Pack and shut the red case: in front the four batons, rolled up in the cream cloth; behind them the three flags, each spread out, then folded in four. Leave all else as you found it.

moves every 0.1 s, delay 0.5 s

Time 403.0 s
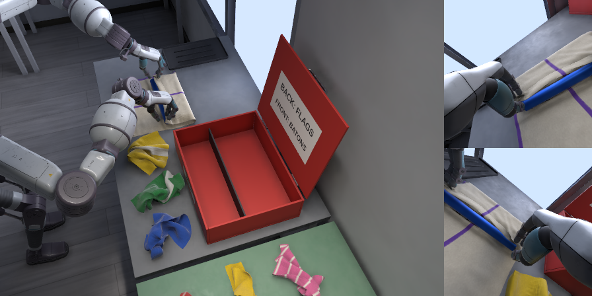C551 R439798531502600501589498545025t521536653i530581655m506580655e391749405 L420797599503600501406503467024t521464653i530420655m506420654e300723656

R495499499 L493499497
R495500499 L493500498
R495500499 L494500498
R495500499 L494500497
R495500498 L494499497
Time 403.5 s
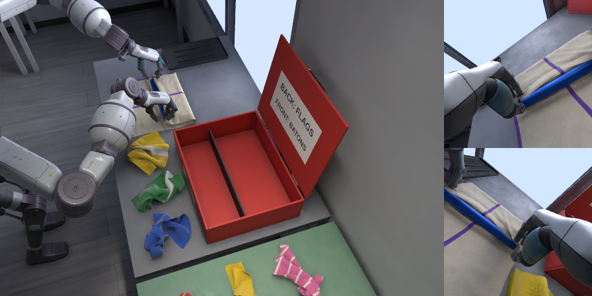C551 R437797531502600501589498545026t521535653i530581655m506581654e391750404 L418797598502600501406503467026t521465653i530419655m506419655e299723656

R494500498e500497496 L494500497
R494499498 L493499497
R493498499500501500500 L492499496
R491497498500502501500 L490497497
R490496498500503501500 L490496497
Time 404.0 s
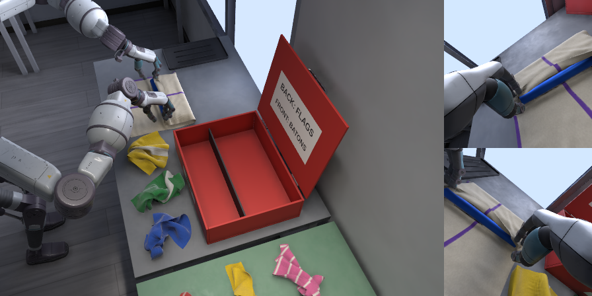C551 R435797530502600501589498545026t521535653i530581655m506581654e390750403 L415797597502600501406503467026t521465653i530419655m506419655e297723657

R490495498500503500500 L489496497
R490496498500503500500 L490496496e496495502
R490497497499503501500 L490497497
R494498498 L494497497
hold
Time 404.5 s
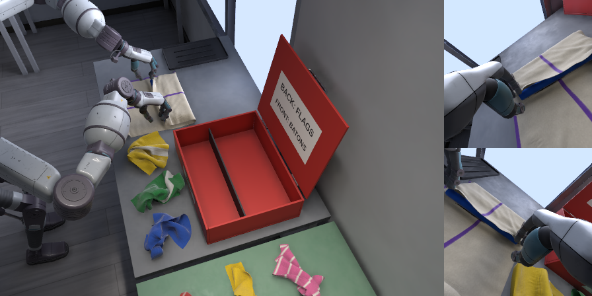C551 R431796529502600501590498543026t521535653i530581655m506581654e390749402 L411796595503600501406503467026t521465653i530419655m506419655e295723658

R500499501500500500500
R501500500
hold
R496500499t500497500i500503500m500503500 L496500499t500503500i500497500m500497500
R488499498500501500500t500495500i500505500m500505500 L490499497t500504500i500496500m500496500
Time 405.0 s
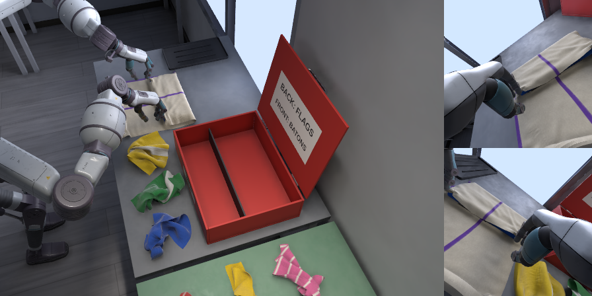C551 R427795528501600500592499540026t521535653i530581655m506581654e390750402 L407795594503600501406503467026t521465653i530419655m506419655e293722659

R482499497 L484499495
R480499496500501500500 L481499494
R480499496500501500500e499500497 L481500494
R480500496e499500498 L482500494
R481501497500501500500e499501499 L483501494
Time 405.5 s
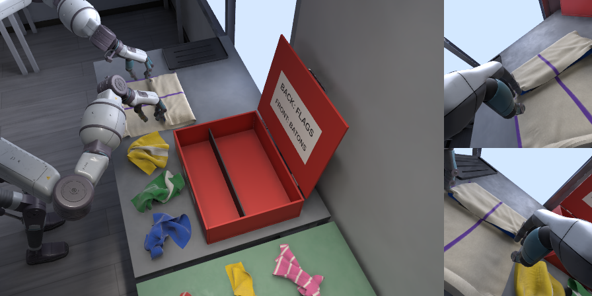C551 R425795528501600501592499539031t521533653i530584655m506584654e389750402 L405795594502600501406502467031t521467653i530416655m506416655e292722659

R481502497 L483501494500500501500
R481503497499501501500 L482503493e494497502
R480503497500501501500 L482503493
R480503498500502500500 L482504494
R480505497 L482505495
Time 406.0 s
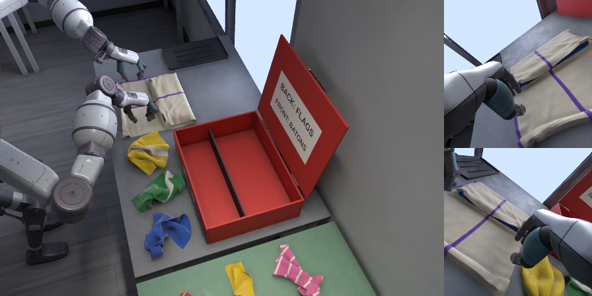C551 R415794526502600501593498538036t521530653i530586655m506586654e388751400 L396794591503600501406503467034t521469653i530415655m506415655e287722661

R481506498499501500500 L483506495
R482508498499501501500 L484508495
R484510498 L486510495
R485512498500501500500e497506500 L487513495
R488516498500501500500e497506500 L489515496
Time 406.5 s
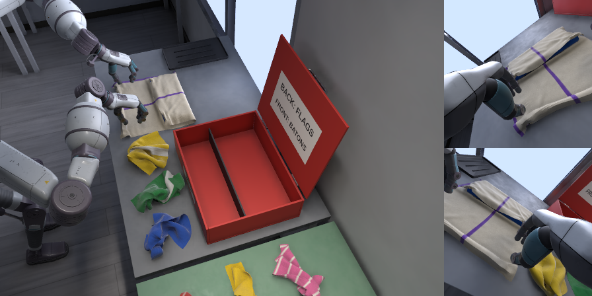C551 R406796525502600501594498535036t521530653i530586655m506586654e387754400 L387796587502600501406502467034t521469653i530415655m506415655e282723662

R492518499500501500500 L493517498500500501500
R495516500500501501500 L496515499
R498510500 L499510499
R500505500 L500505500e501499500
R500504500 L500503500
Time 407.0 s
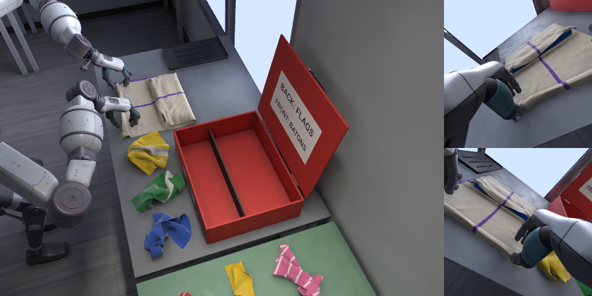C551 R398801524502600500594498534036t521530653i530586655m506586654e385757400 L380802585502600501406502467034t521469653i530415655m506415655e279726662

R500503500 L500502501
hold
hold
Rt500502500i500498500m500498500 Lt500498500i500502500m500502500
Rt501504500m500499500 Lt500495499m500501499
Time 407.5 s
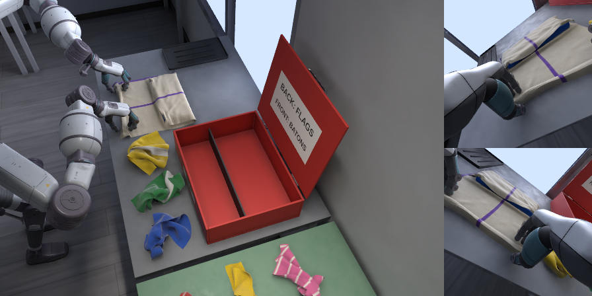C551 R396807524501600500594499533036t521530653i530586655m506586654e384760400 L379806585501600500406501467034t521469653i530415655m506415655e280727662

Rt501509498i500495499m500498499 L500501500t500490498i500505499m500502499
Rt500502500i500498500m500497500 Lt501483496i500509498m500505499
Rt500504499i500497499m500498499 Lt502478493i500514496m500507498
Rt501511497i500492498m500496499 Lt502481494i500512496m500507498
Rt500500501i500498501m500498501 Lt501488496i500509497m500506498
Rt500496501i500503501m500501501 Li500506499
Rt500506499i500496499m500497499 Lt500495499i499505499m500502500
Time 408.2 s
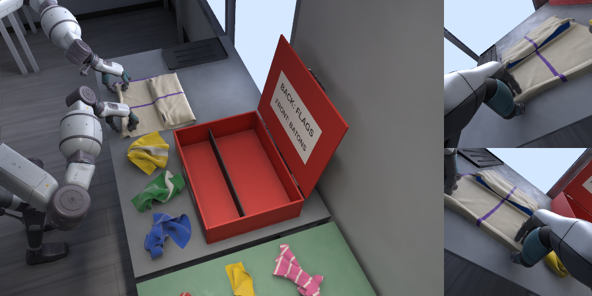C551 R396807524501600500594499533027t522536652i530583654m506584654e383760400 L379807585501600500406501467024t522462652i530419654m506417654e279727662

Rt502521493i500486495m500492497 Lt500499500i499504499m500500501
Rt501519495i500488497m500493498 Lt500500501i500503500
Rt499492503i500505502m500501502 Lt500501501i500502500m500500501
Rt499490504i500506503m500503502 Lt500502502i500501500m500500501
Rt500502500i500498500m500499500 Lt500504502
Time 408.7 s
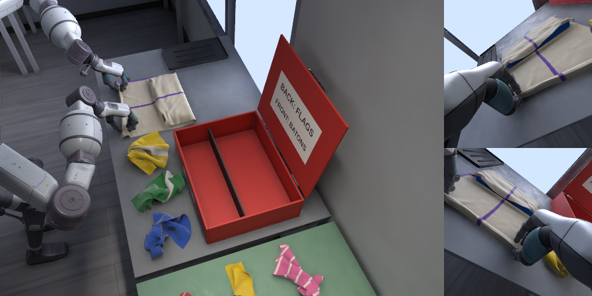C551 R396807524501600500594499533023t522537653i530580654m506582654e383760400 L379807585501600500406501467000t523447648i530428652m506426651e279727662

Rt502517494i500488496m500493497 Lt500502501
Rm500493498 Lt500498500i500502500m500502500
Rt501512496i500492498m500495499 Lt500495499i500503500
Rt502517493i499488496m501496499 Lt501487495i500508497m500505498
Rt502518493i499487495m501496499 Lt502481492i500513495m500507497
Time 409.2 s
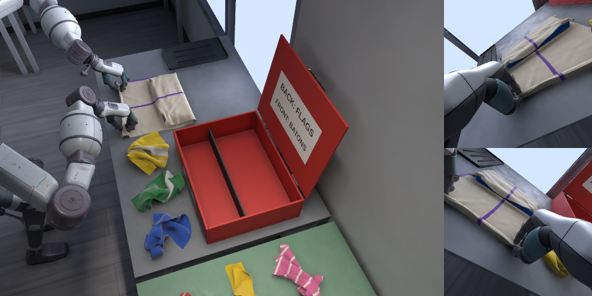C551 R396807524501600500594499533013t522543652i530576654m506578654e383760400 L379807585501600500406501467001t522449650i530428653m506426653e279727662

Rt503518492i499485494m500496499 Lt503480491i500515494m501507497
Rt503518492m500496499 Lm501504499
Rt503519492i500484494 Lt502480491i499516494
Rm500496498 Lm500503499
Ri499483494m500495498
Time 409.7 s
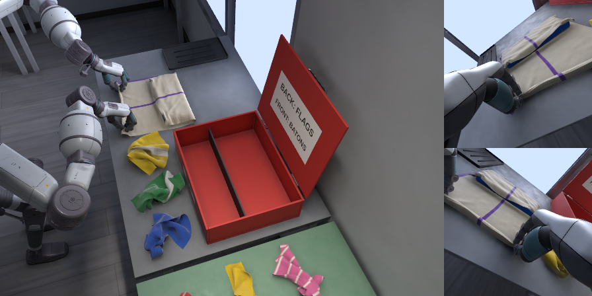C551 R396807524501600500594499533000t522554650i530571653m506569651e383760400 L379807585501600500406501467000t522448650i530429653m506429652e279727662

Rt503519492 Lt503479491i499517494
Lm500503499
Rt503521491i500482493m501495498
Lt503478491m500504499
Ri499482493 Li498517493
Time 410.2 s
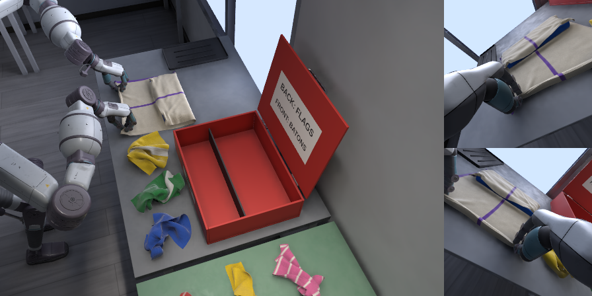C551 R396807524501600500594499533000t522554650i530571654m506568652e383760400 L379807585501600500406501467000t522447650i530429653m506433651e279727662

hold
Rm500494498 Lt503478490i499519492m500505498
hold
hold
Ri499482493
hold
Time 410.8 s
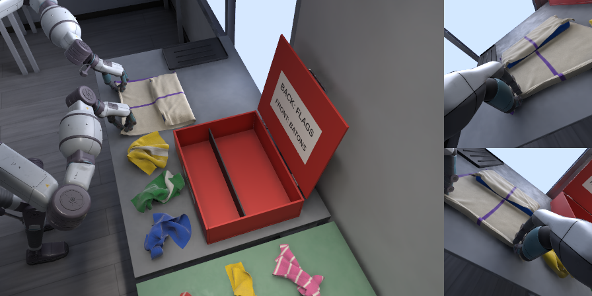C551 R396807524501600500594499533000t522554650i530571654m506567652e383760400 L379807585501600500406501467000t521447651i529429654m506433652e279727662

R503492501t503522490 L502494501
R506482502i500481492 L505486501
R509473503 L508478502
R511472503e510485505 L510475503
R514472504e511484505 L513474504
R515473504e510485506 L515475504e507486500
R516475505e508487507 L516477505
R518476506e508487507 L517478505
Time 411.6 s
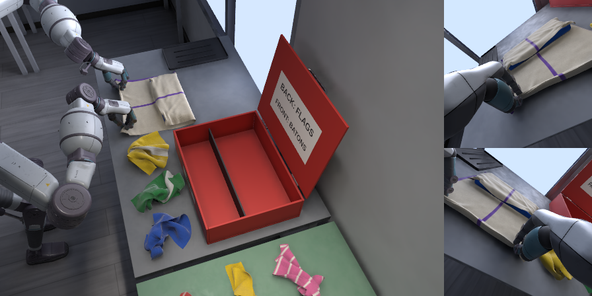C551 R398801525501600500594499533000t522554651i530570654m506567653e385758400 L381802585501600501406501467000t522447651i530429654m506433652e280726662

R518478506 L517480505
R519479506 L516481505
R519479506 L517481505
R519481506 L517483506
R521482506500500499500 L519484506
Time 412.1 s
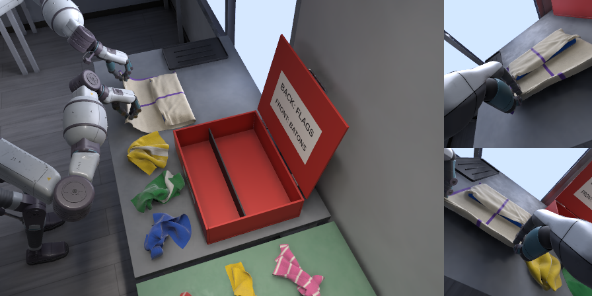C551 R406788527501600500594499533000t522554651i530570654m506567653e390751403 L388790588501600501406501467000t522447651i530429654m506433652e283719662

R522485507 L520486506
R523487508e507490508 L520488506e511493497
R523489508e506490508 L521490507e511493497
R524491507e505492508 L521491507e511495497
R524492507e505494508 L522493507e511497496
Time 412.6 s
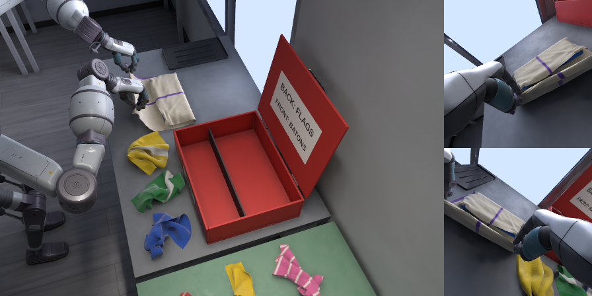C551 R416778530501600500594499533000t522554651i530570654m506567653e393746407 L397781590501600501406501467000t522447651i530429654m506433652e287716661

R524495508 L522496507
R524496508 L522497507
R525498508 L522498507
R525500508 L521500507
R524503508 L521502507
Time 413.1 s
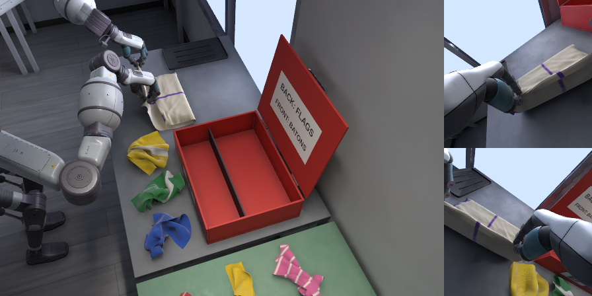C551 R427772534501600500594499533000t522554651i530570654m506567653e396742411 L407776594501600500406501467000t522447651i530429654m506433652e293714659

R523505508 L521504506e512500495
R522506507e503498508 L521505506e511499494
R522506507 L520506507
R522507507 L520506507
R522508507 L520507506
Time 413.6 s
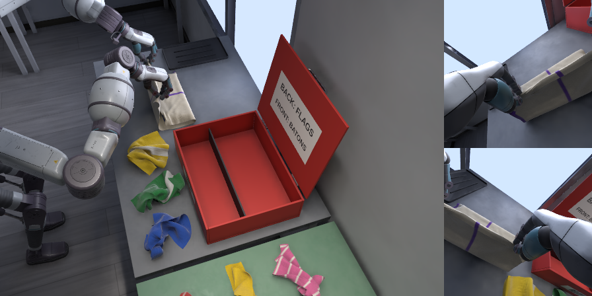C551 R440772538501600500594499533000t522554651i530570654m506567653e398741416 L418775597501600501406501467000t522447651i530429654m506433652e299714657

R522510507 L519508506
R521511507 L519510505
R520513507 L518511506
R519514506e501502509 L517512506e510503494
R518517506e501502508 L516514505e510503494
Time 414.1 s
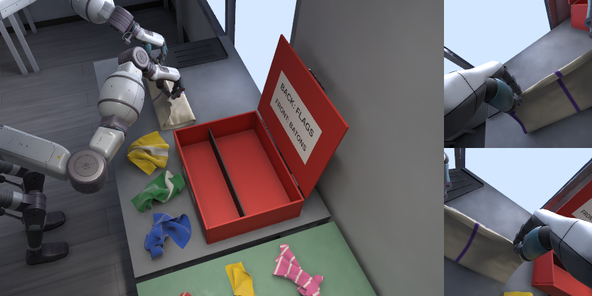C551 R451775541501600500594499533000t522554651i530570654m506567653e399741421 L428778600501600500406501467000t522447651i530429654m506433652e306715654

R516517505 L515515505
R514517504 L513515504
R512515503 L511514503
R509514503 L508512503
R508513503 L507511502
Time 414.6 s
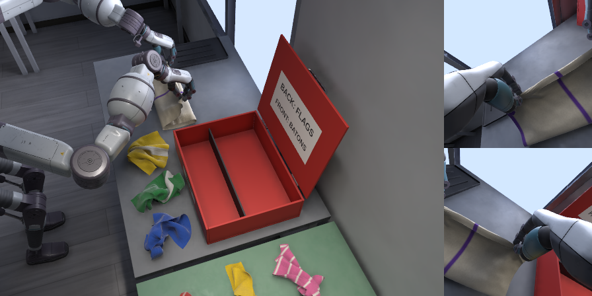C551 R461782545501600500594499533000t522554651i530570654m506567653e400743426 L437784603501600500406501467000t522447651i530429654m506433652e311717651

R507510503 L506509502
R506510502 L506509501
R504509501 L504509501
R504509501 L503508501
R503506500 L502505501
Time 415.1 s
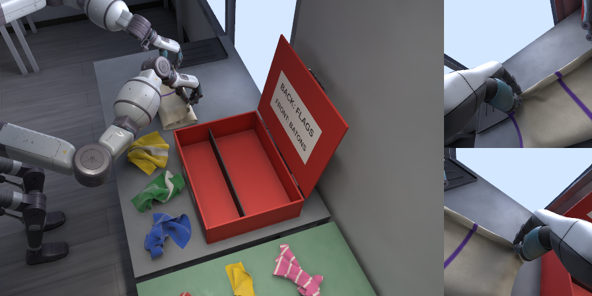C551 R467790546501600500594499533000t522554651i530570654m506567653e399746430 L443791605501600501406501467000t522447651i530429654m506433652e315721648

hold
hold
hold
L500500500
R502503501 L503502501
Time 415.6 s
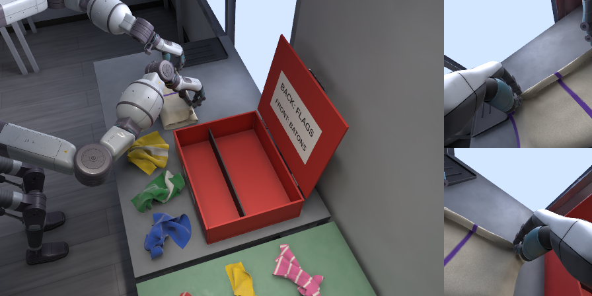C551 R469794547501600500594499533000t522554651i530570654m506567653e399747431 L445795605501600501406501467000t522447651i530429654m506433652e316723647

R504507502 L505504502
R505510502 L507505502e505499497
R505510502 L507505503
R505509502 L507505502
R504508502i499482492 L506505502i499519492
R504505502t502514495i500487495m500498499 L505503502t502486494i499513495m500502499
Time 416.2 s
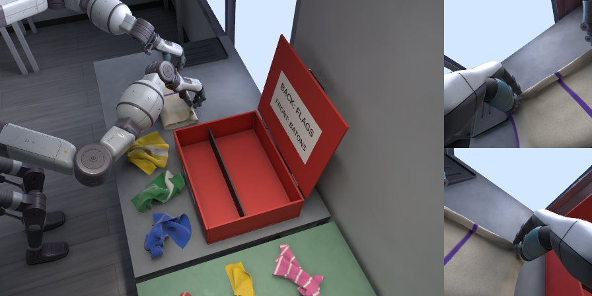C551 R469795547501600500594499533000t522554651i530570654m506567653e399748432 L446795606501600501406501467000t522447651i530429654m506433652e317724647

R504502501t501499500i500497499m500504501e501497502 L504501502t500501500i500503499m500496502
R504499501t500488502i501504500m500508501 L503500501t500511502i500497500m500492502
R504499501t500490503i500502501m500504502 L503500501i500498501m500494503
R503501501t500488502i500506500m500505501 L503500501t500513502i500494501m500494501
R504501501t500491501i500507500m500506501 L504500501t500510501i500493500m500493500
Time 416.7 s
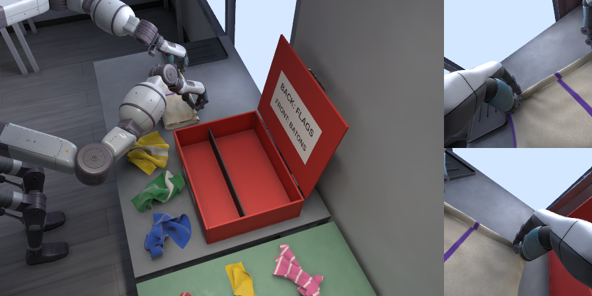C551 R472799548501600500594499533000t521554651i529570654m506567653e398750434 L449797607501600501406501467000t522447651i530429654m506433652e319724645

R504500501t500492500i500508500m500508500 L504500501t500508501i500493500m500493500
R503500501 L504500501t500504500
hold
R501500501
R503502502499500502500 L504501502499500502500
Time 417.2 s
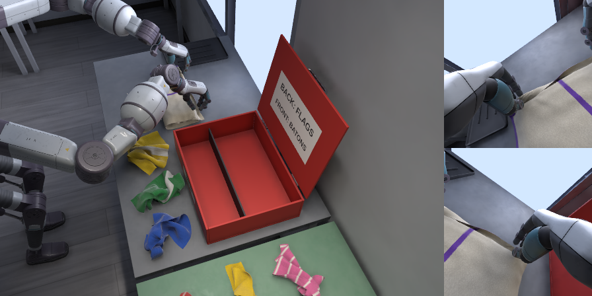C551 R474799549501600500594499533013t521541653i530574654m506574654e399749435 L451798607501600501406501467014t521459653i530425655m506425655e320724644

R506504502499500503500 L508502503499500503500
R507505502499500504500 L510503503498500504500
R505505501499500504500 L507505502498500504500
R504503501498500504500 L505504501499500504500
R503503501498500504500 L504504502499500504500
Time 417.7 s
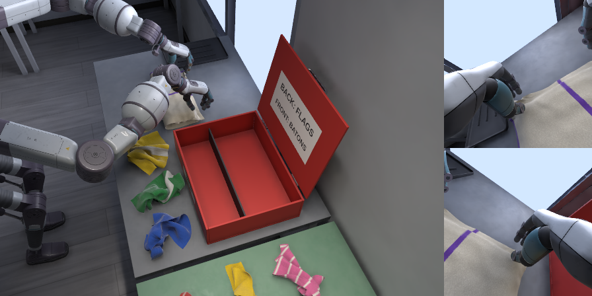C551 R475799549501600500594499533026t521535653i530581655m506581655e399748436 L452798608501600501406501467025t521465653i530419655m506419655e322724643

R502503502498500504500 L505504502499500504500
R503504501499500504500 L505505501498500505500
R503504501499500504500 L505506501498500505500
R503504500498500505500 L504506502499500504500
R502503502498500505500 L503506501499500504500
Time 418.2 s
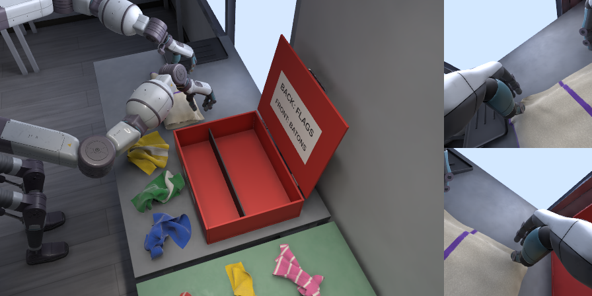C551 R477802550494600498594507533026t521535653i530581655m506581655e400747441 L455799609494600498406494467025t521465653i530419655m506419655e326724640

R502503501498500504500 L503505501499500504500e508497493
R502504501499500504500 L503506502499500504500
R503505501499500504500 L503505500499500504500
R505502502 L505503501
R507500502 L507500503
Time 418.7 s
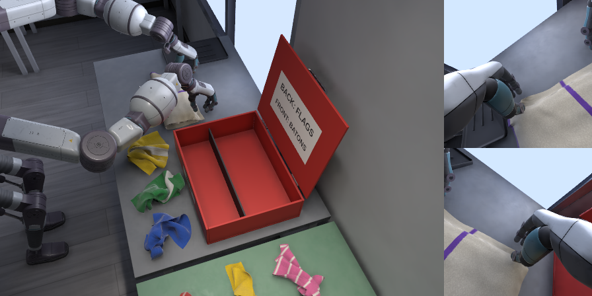C551 R478804550486599495593515533026t521535653i530581655m506581655e400746446 L457802609486599495406485468025t521465653i530419655m506419655e331725636

R508497502 L508498503
R507496503 L508497502
R505493502500500498500 L506493502500500498500
R503490501501500496500e502494494 L503489502501500496500
R502487500502500495500 L501487501502500495500
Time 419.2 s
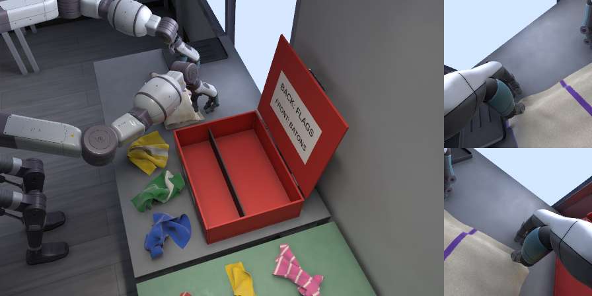C551 R480805551480598493592521532026t521535653i530581655m506581655e401746451 L459804610480598493408479468025t521465653i530419655m506419655e335725632

R501486501502500495500 L501487500502500495500
R501488500502500495500 L501488500501500495500
R502489500502500495500 L502488501501500495500
R502488500502500495500 L502488501502500495500
R501488501501500496500 L501488500502500496500
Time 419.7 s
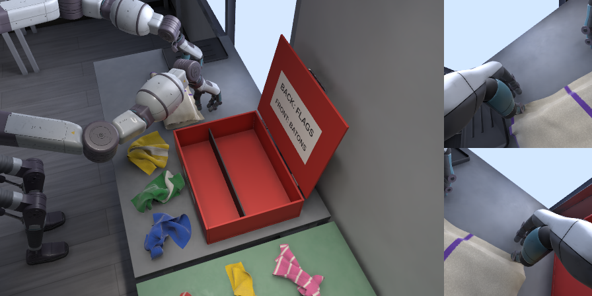C551 R483802552483598494593518532026t521535653i530581655m506581655e401743451 L462801611483598494407482468025t521465653i530419655m506419655e335724632

R501492500 L500492500
R500497500500500499500 L500496500500500499500
hold
hold
hold
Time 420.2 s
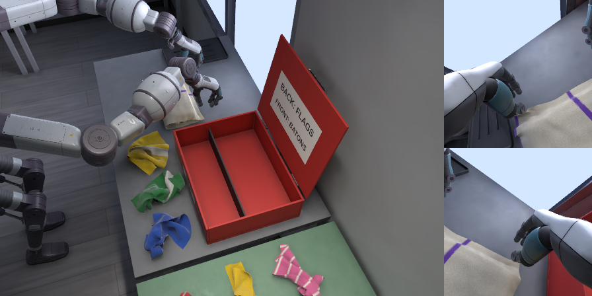C551 R484795552492600497594509533026t521535653i530581655m506581655e402743447 L463795612492600497406492467025t521465653i530419655m506419655e332722635

Lt500503501i500495500m500499500
L500500500t499521503i500475500m500486501
Lt498546498i500453494m500458497
Lt499561486i500439482m500437485
Lt500556477i500450479m500440478
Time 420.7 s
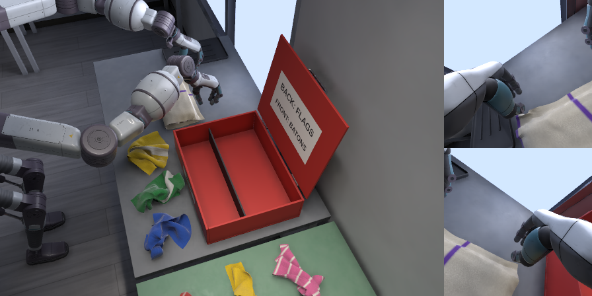C551 R484794552493600497594507533026t521535653i530581655m506581655e402742446 L463793612493600498406493467025t521465653i530419655m506419655e331722636

Lt498533481
Lt501515487i500486490m500484489
hold
Lt502503496
hold
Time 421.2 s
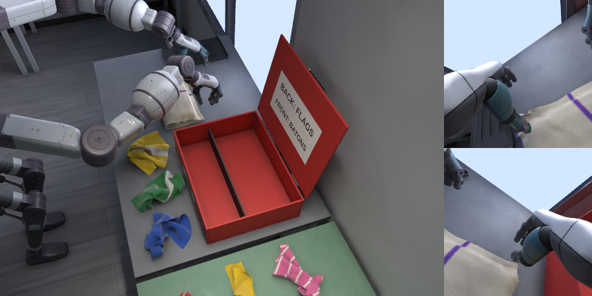C551 R484794552493600497594507533026t521535653i530581655m506581655e402742446 L463793612493600498406493467119t520529644i530354640m505356643e332722636

Rt500494501i500509500m500503500 Lt500501499
Rt499471502i500529499m499521500
Rt500443493i500557489m499550494
Rt499438483i500561480m500562484
Rt498453479i500547478m501550481
Rt500474481i500523485
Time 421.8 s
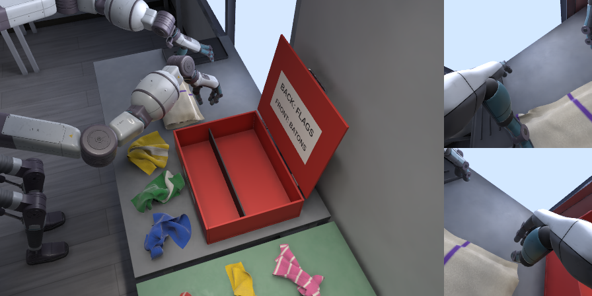C551 R484794552493600497594507533026t521535653i530582655m506581655e402742446 L463793612493600498406493467119t521544630i530340630m505340632e332722636

Ri500509493m500514491
Rm500508495
Rt501498498m500505496
R499500500t501502501i500498502m500497502 L499500500t500498502i500502502m500502502
R495498498t500501501i500499501m500498501 L495498499t500499500i500501500m501500500
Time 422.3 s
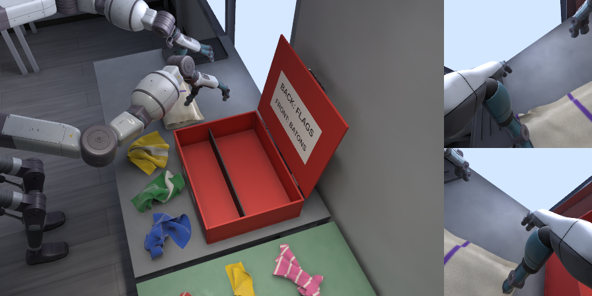C551 R484794552493600497594507533119t520463638i530655635m506650639e402742446 L463793612493600498406493467119t521544630i530340630m505340632e332722636

R491496497t500503502i500497501m500498501 L491496497t500497502i500502501m500501500e495494506
R489494496i500498501m500499501 L488494496t500499501i500501502m500501502
R487495496t500501501i500499501m500500501 L487495495t500495503i500505505m500505505
R485499497t500504503i500498502m500498501 L486500494500501500500t500496505i500508508m500508508
R483503498501499499500t500503503i500499502m500497503e498503486 L485503492500501499500t500496505i500505505m500505505
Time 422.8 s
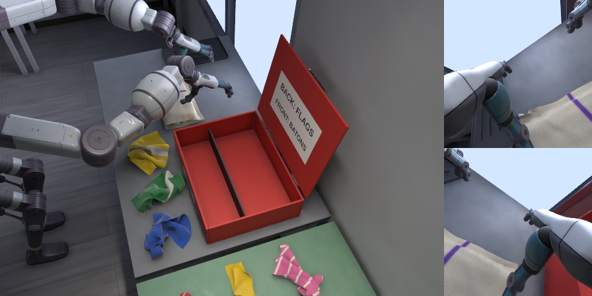C551 R483794552493600497594507533119t521457631i530659632m506658633e402743446 L463793612493600498406493467119t521544631i530341631m505341633e331722636

R481504498501498499500t500504506i500497504m500495505 L485505490501502499500t500497505i500505504m500505504
R481504498501498499500t500503505i500497504 L484504490501502499500t500495504i500503502
R481504498500499499500t500504504i500495504m500495504 L484504490500501499500t501497502i500502501m500501500
R481505498500499499500t500503502i500498501m500499500 L484504490500501498500t500496501i500504502m500502500
R481504498500498499500t500504501i500496501m500498500 L484505491t500500501i500501501m500501501
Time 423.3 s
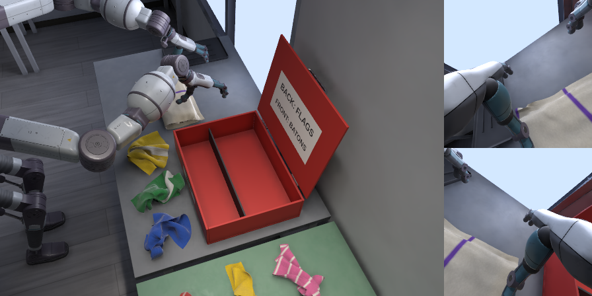C551 R477792550494600498594507533119t521460634i530656634m506656635e401744440 L457792609494600498406494468119t521539635i530348638m506347639e326720641

R481504498501498499500t500498499i500499502m500499502 L483505491500502499500t500501500m500500501e489499508
R481504498501498499500t500500501i500500501m500501500 L484504490500502499500t500496502i500503501m500501501
R481505498501499499500t500501501i500499501m500499500e498502489 L484504491t500502499i500499500m500500501
R481504498500499499500t500499499i500498501m500499501e498502490 L484504491500501499500t500501499i500500501
R481504498500499499500t500499499m500500501e497503490 L484504490500502498500t500502499i500498499
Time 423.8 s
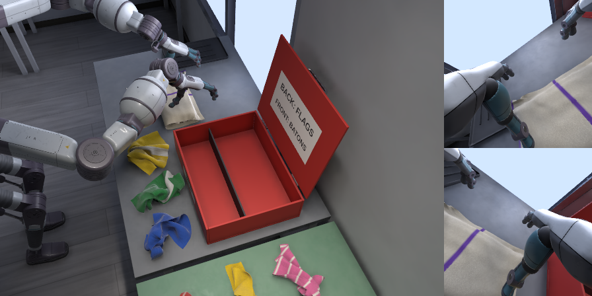C551 R468795549497600498593504535119t521466640i530651638m506651640e399747434 L449794604497600499405497470119t521533640i530353641m506351641e320722645

R481505498501498499500t500504502i500496502m500498501 L484504491
R483504498t500510506i500493504m500496501 L485505491500501499500
R489507499t500499499i500501499m500499500 L490508494
R496510500500500500500t500501500i500500501m500499501 L496510498
R501512501t500495497i500504498m500502500 L500511501
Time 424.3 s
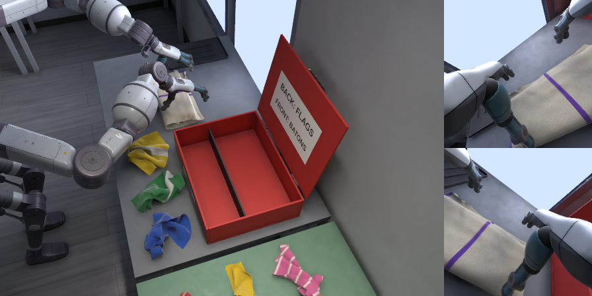C551 R458797548499600500593501538119t521466640i530649640m506650641e398749428 L441796599499600500404499472119t522533640i530352642m506351642e315722648

R501512500 L501512500
R500511500 L500512500
R499511500 L500511500
R500512500 L500511500
R500511500 L500510500e501502499
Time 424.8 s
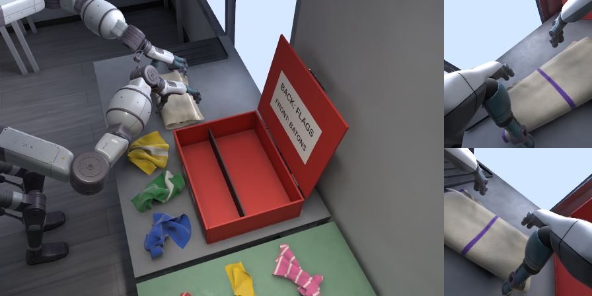C551 R453800548501600501592499539119t522470642i530647642m506648642e396752426 L436799597501600500404501474119t521533640i530352641m506351643e312725649

L500507500
R500502500
hold
hold
hold
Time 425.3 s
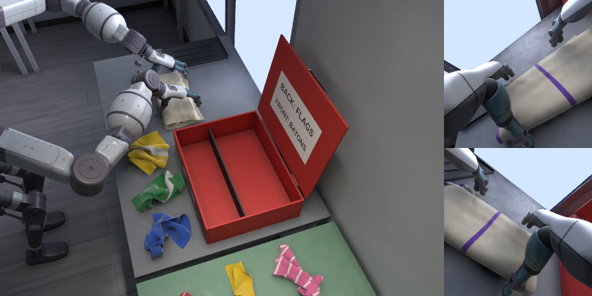C551 R453806548501600500592499539119t521467641i530648641m506649642e395755426 L436805597501600500404501474119t521533640i530352641m506351643e313728648

Li500499500
R500502500t500501500i500500501 L500502500t500499500i500500501
R500503500 L500503500
R500505500 L500505500
R500504500i500499500 L500505500
R499505500t501499500 L500505500
R499504500t501501501i500498502m500498502 L500504500t499500500i500502501m500502501
